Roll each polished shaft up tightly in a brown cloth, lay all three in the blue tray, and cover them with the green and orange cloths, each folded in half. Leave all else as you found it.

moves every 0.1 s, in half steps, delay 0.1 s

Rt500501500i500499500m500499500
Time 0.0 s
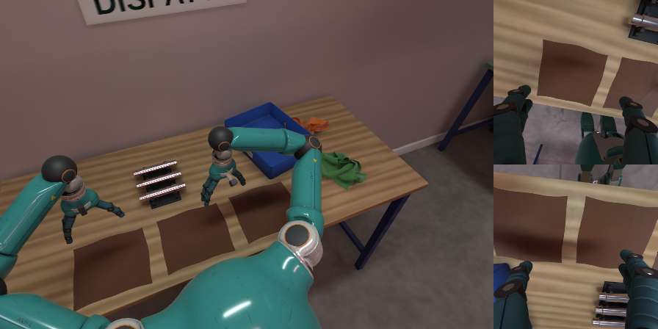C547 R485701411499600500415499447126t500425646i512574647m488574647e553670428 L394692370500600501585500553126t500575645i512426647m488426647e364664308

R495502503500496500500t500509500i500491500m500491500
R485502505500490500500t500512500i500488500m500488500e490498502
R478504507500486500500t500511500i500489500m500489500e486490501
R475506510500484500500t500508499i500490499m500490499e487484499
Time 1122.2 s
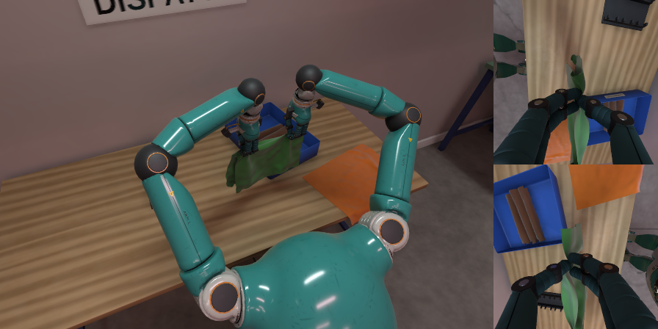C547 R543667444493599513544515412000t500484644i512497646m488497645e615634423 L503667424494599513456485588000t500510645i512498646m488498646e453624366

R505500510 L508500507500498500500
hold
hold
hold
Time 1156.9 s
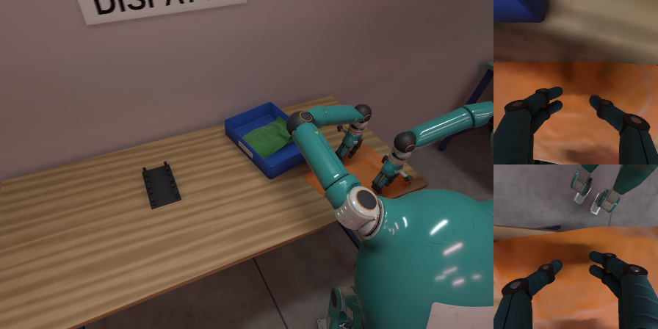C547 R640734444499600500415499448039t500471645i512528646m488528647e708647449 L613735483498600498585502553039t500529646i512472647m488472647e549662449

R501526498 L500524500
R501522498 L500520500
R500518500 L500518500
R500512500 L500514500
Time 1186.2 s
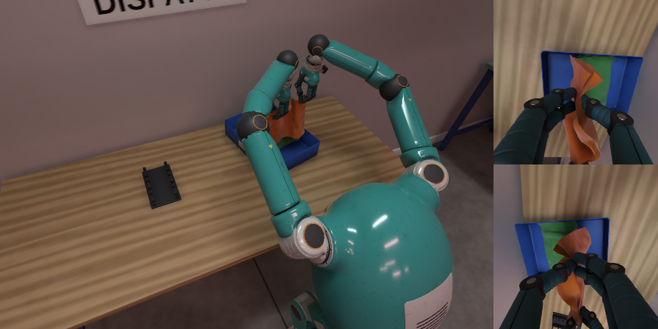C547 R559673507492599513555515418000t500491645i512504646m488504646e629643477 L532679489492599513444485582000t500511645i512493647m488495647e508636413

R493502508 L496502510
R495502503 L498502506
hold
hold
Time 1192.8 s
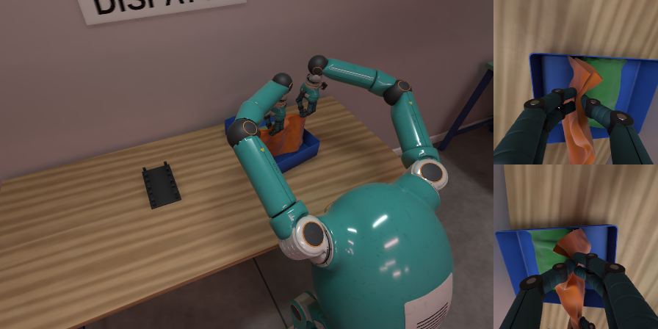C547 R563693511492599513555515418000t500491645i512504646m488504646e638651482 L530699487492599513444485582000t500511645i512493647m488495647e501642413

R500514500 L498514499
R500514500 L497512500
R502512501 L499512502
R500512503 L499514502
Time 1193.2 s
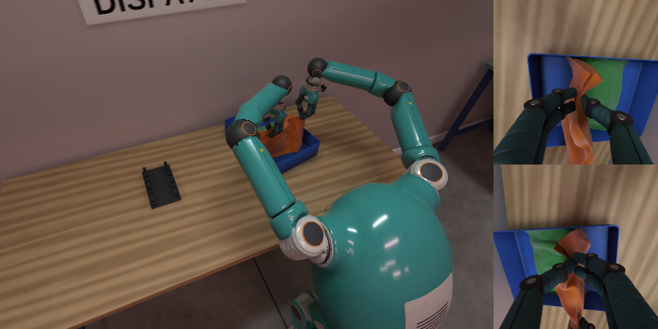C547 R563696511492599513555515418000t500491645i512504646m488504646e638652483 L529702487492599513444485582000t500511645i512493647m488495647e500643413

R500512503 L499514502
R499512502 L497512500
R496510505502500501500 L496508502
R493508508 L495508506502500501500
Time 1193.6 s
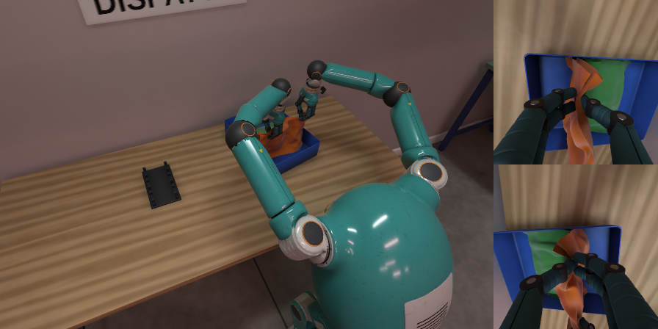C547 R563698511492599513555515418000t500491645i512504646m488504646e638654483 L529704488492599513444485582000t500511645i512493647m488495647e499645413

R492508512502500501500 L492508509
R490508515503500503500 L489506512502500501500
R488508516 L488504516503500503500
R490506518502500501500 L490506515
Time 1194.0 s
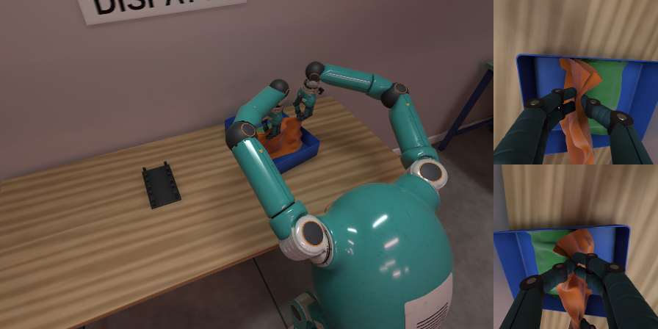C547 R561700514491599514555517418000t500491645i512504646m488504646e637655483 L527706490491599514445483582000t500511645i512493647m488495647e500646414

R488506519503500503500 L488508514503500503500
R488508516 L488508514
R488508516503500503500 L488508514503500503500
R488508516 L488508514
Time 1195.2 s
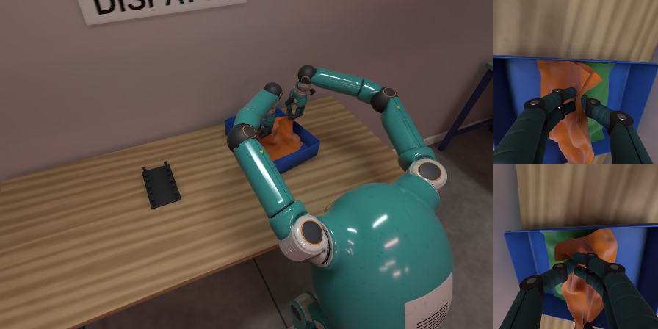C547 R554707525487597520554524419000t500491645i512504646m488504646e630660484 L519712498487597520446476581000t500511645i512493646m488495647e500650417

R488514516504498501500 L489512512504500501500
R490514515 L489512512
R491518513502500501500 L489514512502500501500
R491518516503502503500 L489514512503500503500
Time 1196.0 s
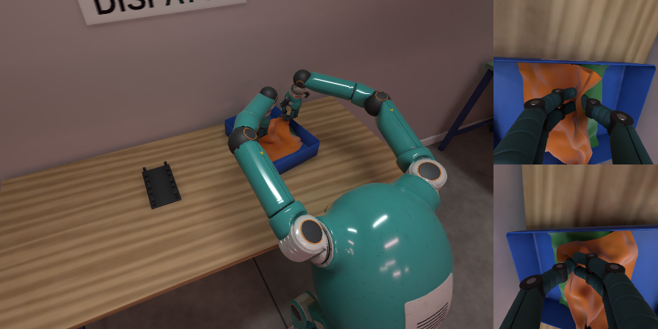C547 R549714532484596523554528420000t500491645i512504646m488504646e624664484 L515718504484596524446471579000t500511645i512493646m488495647e501655419

R491514513504500501500 L491512511503500503500
R491514513504500501500 L491512511
R491514513503500503500 L492512512502500501500
R491514513 L492510512503500503500
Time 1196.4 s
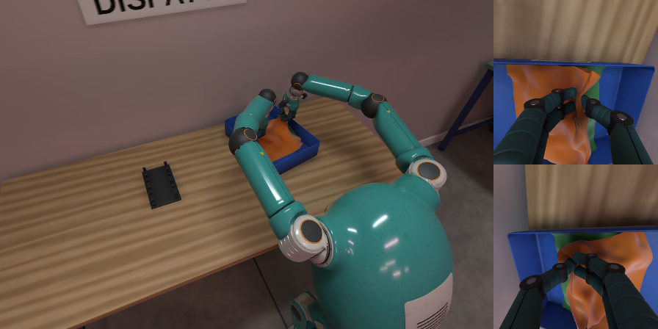C547 R547717535483595526553531421000t500491645i512504646m488504646e622667484 L513720507483595525447470579000t500511645i512493646m488495647e502657420

R491514513502500501500 L491510511
R491512513503500503500 L491510511503500500500
R491512513 L491510511503500500500
R491512513504500501500 L494510510503500503500
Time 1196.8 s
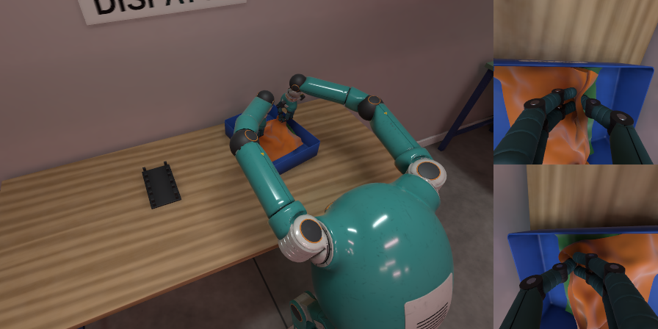C547 R545720538482595527553533422000t500491645i512504646m488504646e619669483 L511723509482595527447468578000t500511645i512493646m488495647e502659421

R492512512 L492508512
R492510512502500501500 L491508511502500501500
R491508511502500501500 L492506509502500501500
R492508509503500503500 L492506509503500503500
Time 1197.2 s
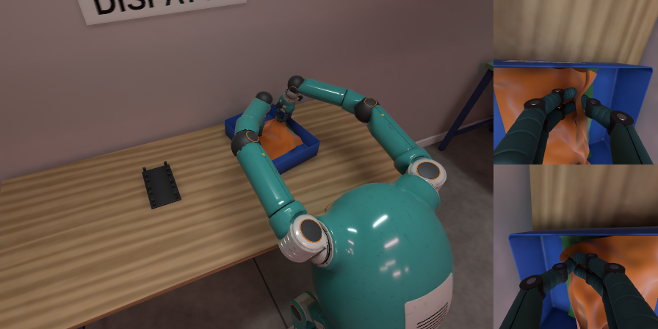C547 R543723541481594528553534422000t500491645i512504646m488504646e616671483 L509724511481594528448466578000t500511645i512493646m488495647e503661422

R494506510 L494506510
R494506510502500501500 L494506510503500500500
R492506509502500501500 L494506510503500500500
R493506508 L493504508
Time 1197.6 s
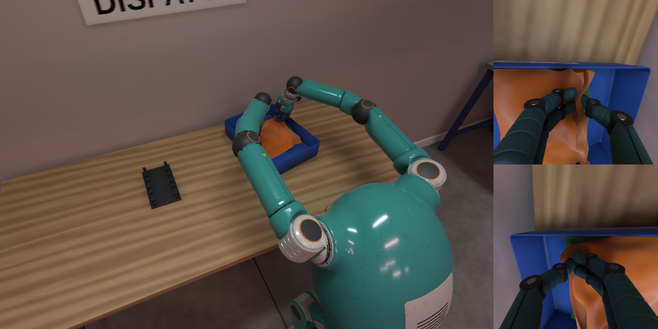C547 R542724543480593530552536423000t500491645i512504646m488504646e614672482 L508726514480593530448464577000t500511645i512493646m488495647e504662423

R495504509503500500500 L495504506502500501500
R496504507 L495502506
R499502504502500501500 L496502505502500501500
hold
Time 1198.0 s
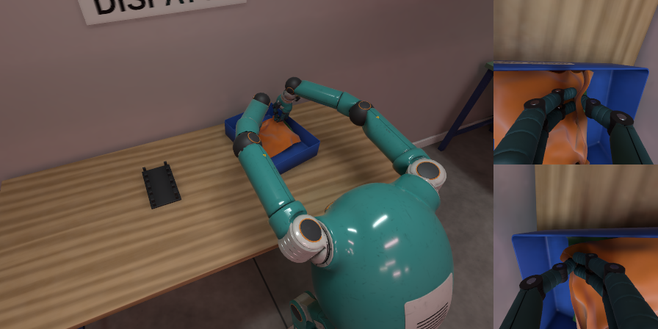C547 R541725544479593531552537423000t500491645i512504646m488504646e612673481 L507726515480593531448463577000t500511645i512493646m488495647e504663423

R500500500
hold
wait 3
R499498502 L497498503m500506497
R497498503t500501499i500501499m500501499 L496498507t500498498i500501499m500500499
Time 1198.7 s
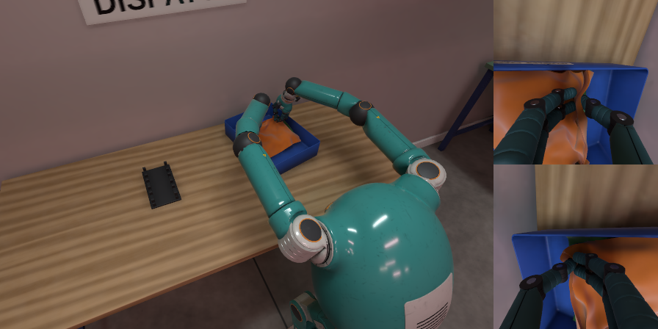C547 R541725544479593531552537423000t500491645i512504646m488504646e613673481 L507726515479593531448463577000t500511645i512493646m488495647e504663423

R496498505t500490500i500513500m500513500 L495498509t500508500i500489500m500488500
R498498506t500482500i500521500m500521500 L495498509t500515500i500482500m500480500
R496496505502500501500t500483501i500520501m500520501 L494498510t500516501i500482500m500480500
R496496505 L494498510502500501500m500487500
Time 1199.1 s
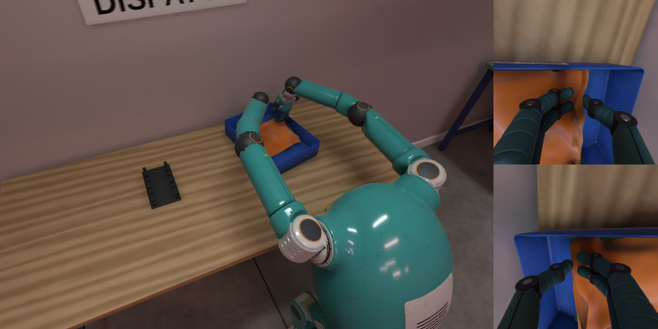C547 R540724545479593531552537423020t500480645i512517646m488517646e611673481 L505725517479593531448463577020t500520645i512482646m488483647e507665425

R498496506 L492498509t500504500
R496498505 L492498512
R496498505502500501500t500499500 L492498512502500501500
R496498505 L494498510
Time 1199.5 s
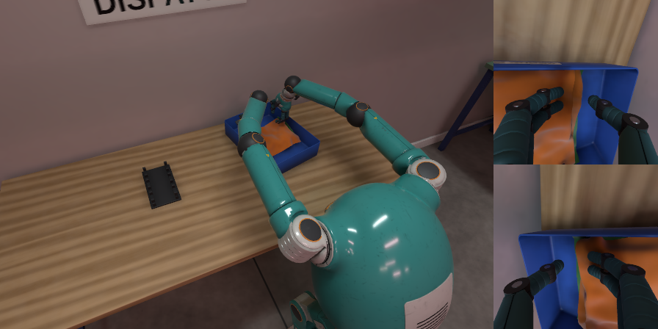C547 R539724546479593531552538423035t500473645i512526647m488526647e609673480 L504725519479592532448462577036t500527645i512474646m488474646e509666426

R498496506503500500500 L492498512
R496498505503500500500 L495498512502500501500
R499498504502500501500 L494498510
R499498504502500501500 L494498510503500503500
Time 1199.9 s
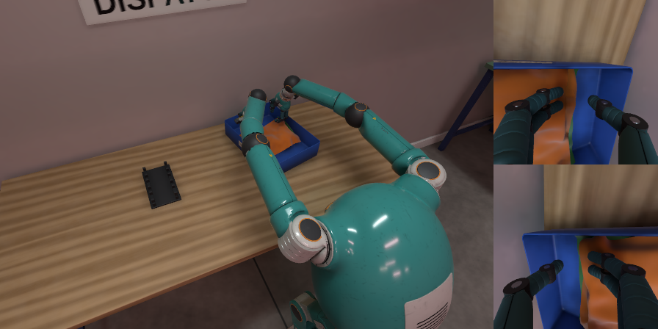C547 R539723547478592533552539424036t500473645i512526647m488526647e608673479 L502725521478592532449461576036t500527645i512474646m488474646e511668427

R497498503502500501500 L495500509
R499498502502500501500 L495498509
hold
R502500501
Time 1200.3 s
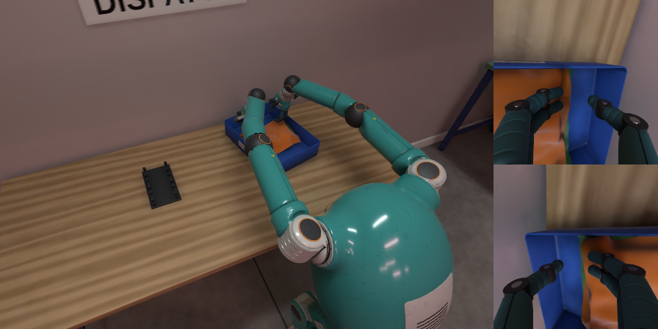C547 R538723548477591534551541424036t500473645i512526647m488526647e608673480 L501724523477591534449459576036t500527645i512474646m488474646e514670429

hold
L497500500
hold
hold
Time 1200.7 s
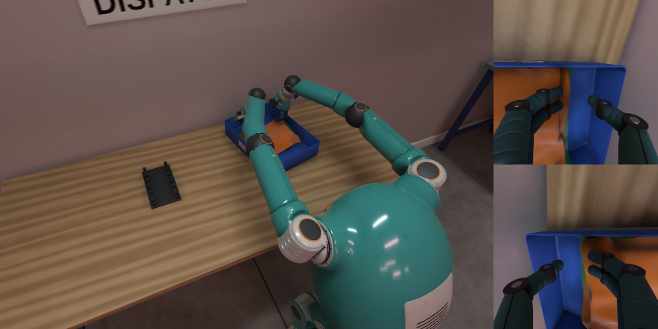C547 R538723548477591534551541424036t500473645i512526647m488526647e608673479 L501724524477591534449459576036t500527645i512474646m488474646e514670429

R500494500 L500492500
R498486499 L499484502
R498478499 L499476502
R500476500 L502474501
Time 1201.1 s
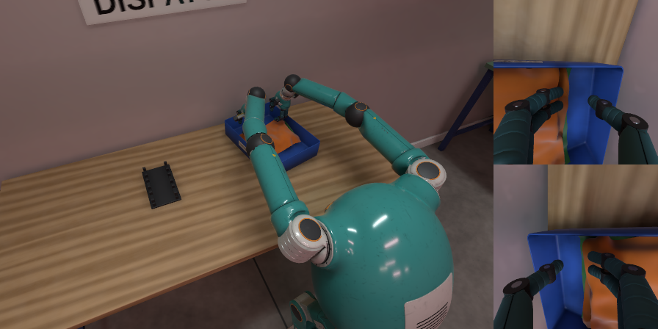C547 R538721548477591534551541424036t500473645i512526647m488526647e608672479 L501722524477591534449459576036t500527645i512474646m488474646e515669429

R499472502 L502468501
R500468500 L502466501
R500464497498500499500 L500464500498500499500
R500464497 L503462497
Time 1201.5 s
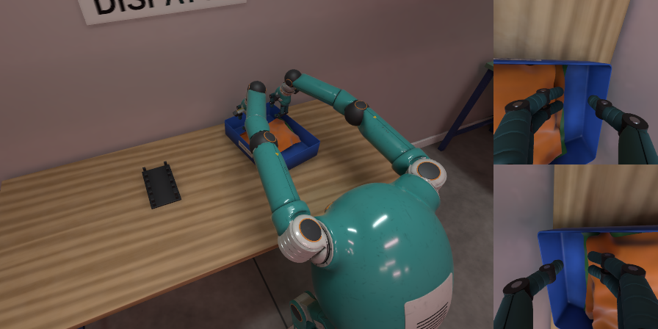C547 R538714548477591534551541424036t500473645i512526647m488526647e606669478 L501715524477591533449459576036t500527645i512474646m488474646e520667430

R501462490497500497500 L509460492497500497500
R505458486495500496500 L513458488495500496500
R509458478494500495500 L522458482494500495500
R511458472494500495500 L525458477494500498500
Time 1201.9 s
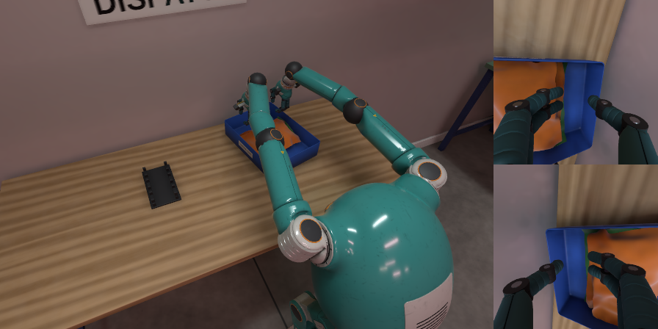C547 R539706545479593531552537423036t500473645i512526647m488526647e604664475 L503706522479593531448463577036t500527645i512474646m488474646e523663430

R513460467494500498500 L528458471494500498500
R515462465494500498500e535466512 L529460470494500495500
R518466468494502495500 L531466471494500495500
R516468469492502493500 L528470471493500496500
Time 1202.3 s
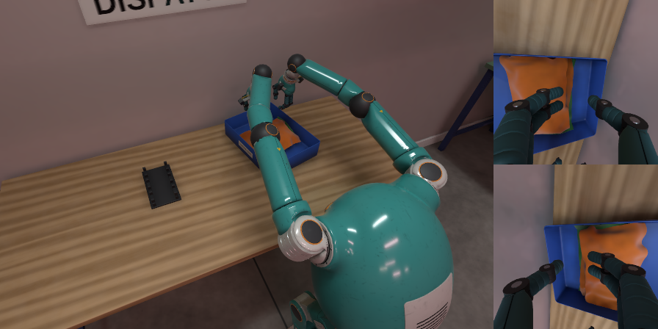C547 R542697538482595527553533422036t500473645i512526647m488526647e610658477 L509698516482595527447467578036t500527645i512474646m488474646e516655426

R516470466491500495500 L527470473491500495500
R518476465491500495500 L526474470492500493500
R519478466493500496500 L528476468492500493500
R519478463493500496500 L526478467491500495500
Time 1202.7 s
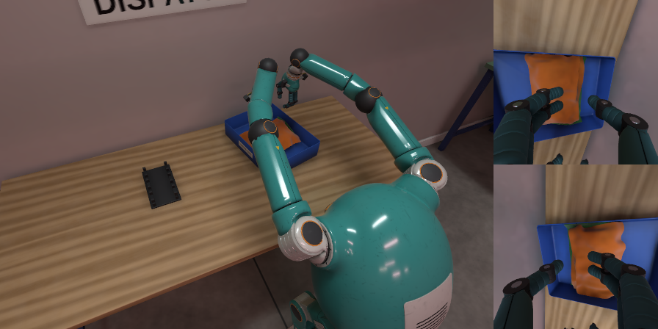C547 R545692532485596523554527420036t500473645i512526647m488526647e613655477 L515692511485596523446473580036t500527645i512474646m488474646e515651424

R519480463493500496500 L526480470493500496500
R518482465491500495500 L525482471493500496500
R519486466492500493500 L525486471494500495500
R518490468494500495500 L522488472494500495500
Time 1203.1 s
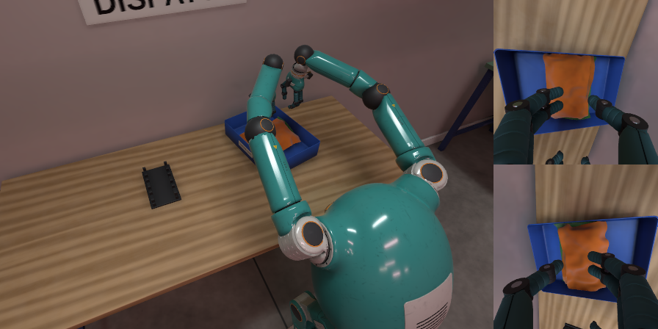C547 R550687523489598517555520419036t500473645i512526647m488526647e619651479 L521688503488598517445480581036t500527645i512474646m488474646e512646421

R517490472494500498500 L520490475495500496500e491482486
R514492475 L520492477494500498500
R511494478497500497500 L514494481
R510498482497500497500 L513498485497500497500
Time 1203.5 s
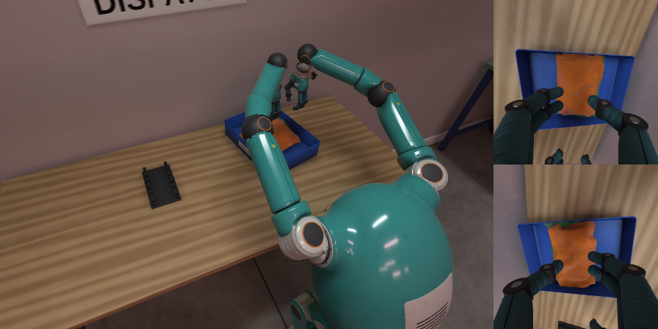C547 R553685517490599514555517418036t500473645i512526647m488526647e623650479 L525685498490599514445483581036t500527645i512474646m488474646e511643419

R505498491
R503500497498500499500
L500500500
hold
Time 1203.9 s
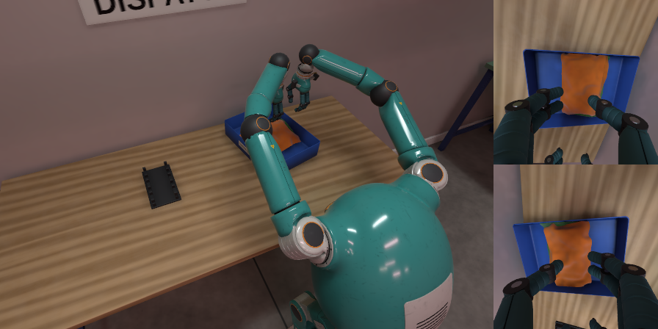C547 R554685515492599513555515418036t500473645i512526647m488526647e625650480 L527685496492599513444485582036t500527645i512474646m488474646e510642418

Rt500496500i500504500m500504500 Lt500505500i500495500m500496500
R504500495t500488500i500513500m500512500 L504500493t500513500i500487500m500487500
R509500487t500480500i500520500m500520500e514492502 L508500485t500521500i500479500m500480500
R514500481t500475500i500526500m500526500e528490501 L511500478t500525500i500475500m500474500
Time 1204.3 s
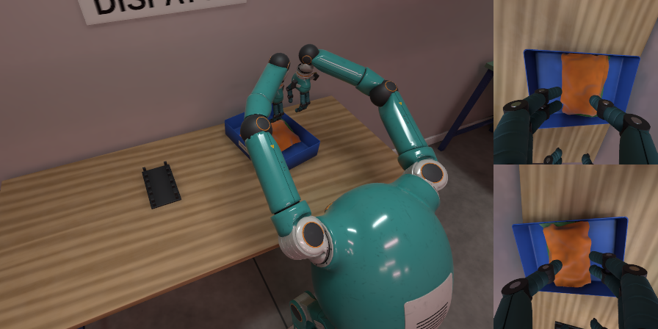C547 R555685514492599513555515418044t500469645i512530647m488530647e625650480 L527685495492599513444485582044t500531645i512470646m488470647e510642418

R518500476t500472500i500528500m500528500 L515500474498500499500t500526500i500473500m500472500
R525502471497500500500t500472500i500524500m500524500 L518500468t500528500i500472500m500472500
R526504467t500479500i500518500m500518500 L520504465t500522499i500483500m500484500
R529506461t500488499i500513499m500513499 L523504459498500499500t500512499i500488499m500488499
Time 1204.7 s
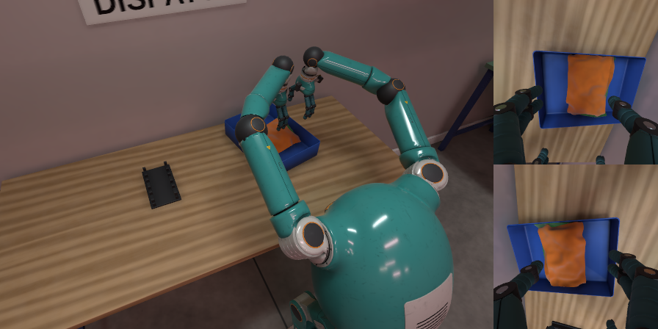C547 R559685509492599512555515418107t500437646i512561648m488561648e632648480 L530685490492599512444485582108t500563646i512438647m488438647e506640414

R531506458498500499500t500495499 L526506456t500505499
R534506458497500497500 L528506453t500501500
R534508455t500499500 L527508452497500500500
R535512454e541496499 L528510450496500499500
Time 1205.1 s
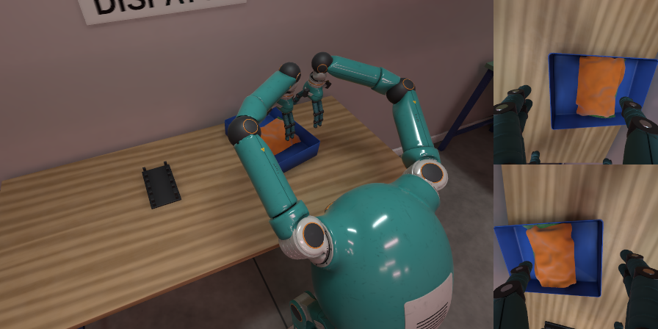C547 R566686500493599511555514418126t500425645i512574647m488574647e643649481 L536687479492599512444486582126t500576645i512426646m488425646e500637408

R537512455496500499500e542496497 L529512449
R537512452e541496496 L529512449
R537514452 L529514449498500499500
R535518454498500499500 L528518450e490490484
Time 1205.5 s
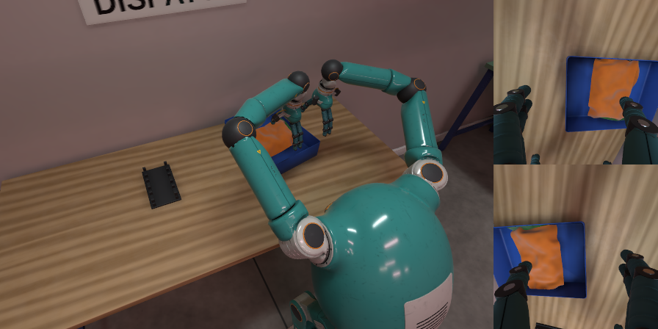C547 R574689489493599510556512418126t500424646i512574646m488574647e652648481 L542690468493599510444487582126t500576645i512426646m488425646e497635404

R534522455 L527522452e492490485
R533526457 L525524453498500499500e494494489
R531528458497500497500 L526528456
R530526463 L524528457
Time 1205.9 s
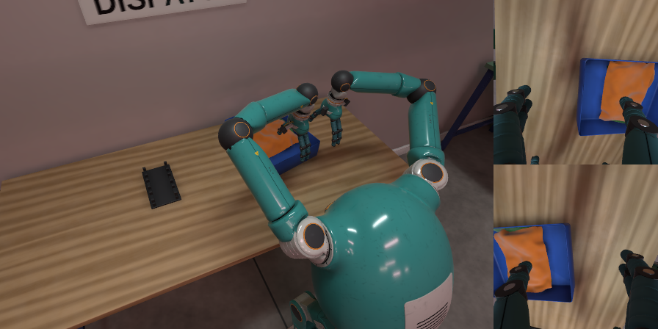C547 R582694480494599510555512418126t500424646i512574646m488574647e659649480 L548694457493599510444488582126t500576645i512426646m488425646e495633402

R529526464 L522528460498500499500
R526526467 L520526465
R522526469 L519526469
R517524475497500500500 L517524472497500500500
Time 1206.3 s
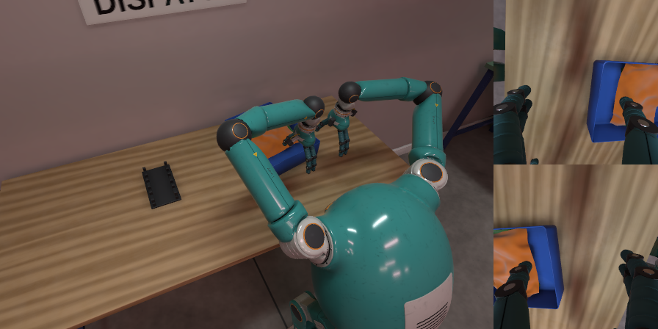C547 R588700472494599509556511418126t500424646i512574646m488574647e664651479 L553700449494599510444489582126t500576645i512426646m488425646e495633401

R516520479 L513522477
R515516483 L510516482
R511512488 L506512487
L504506493
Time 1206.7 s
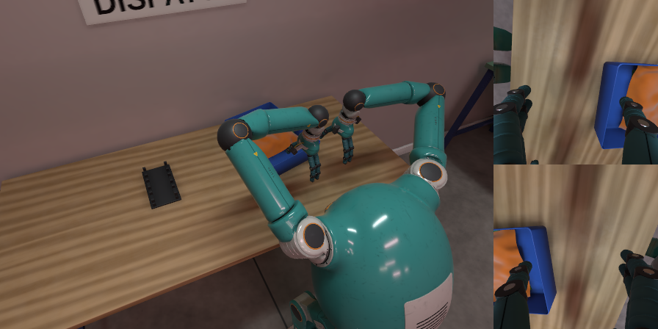C547 R591704468494599509556510417126t500424646i512574646m488574647e667652479 L556705444494599509444489582126t500576645i512426646m488425646e495634402

R501502498 L501502498
hold
hold
hold
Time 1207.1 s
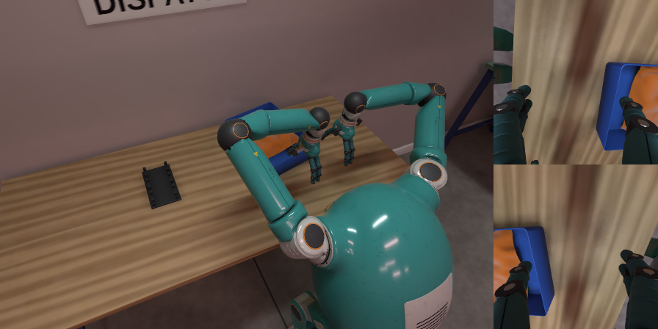C547 R591705467494599508556510417126t500424646i512574646m488574647e667652479 L556705443494599508444490582126t500576645i512426646m488425646e495634402

hold
hold
hold
hold
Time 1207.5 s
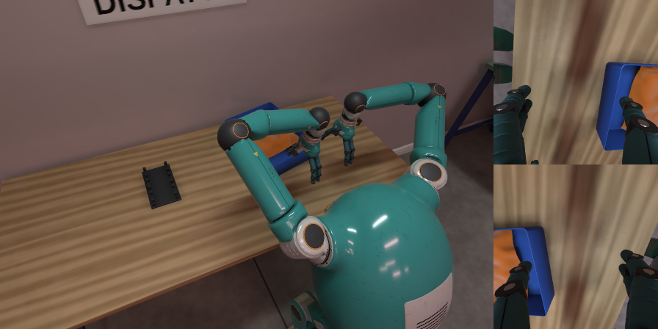C547 R591705467494599508556510417126t500424646i512574646m488574647e667652479 L556705443494599508444490582126t500576645i512426646m488425646e495634402

hold
hold
hold
hold
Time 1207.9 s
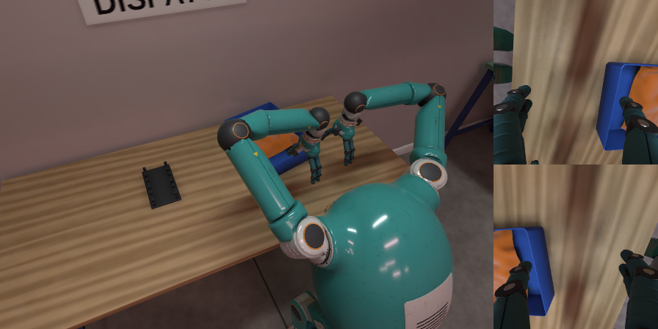C547 R591705467494599508556510417126t500424646i512574646m488574647e667652479 L556705443494599508444490582126t500576645i512426646m488425646e495634402

done
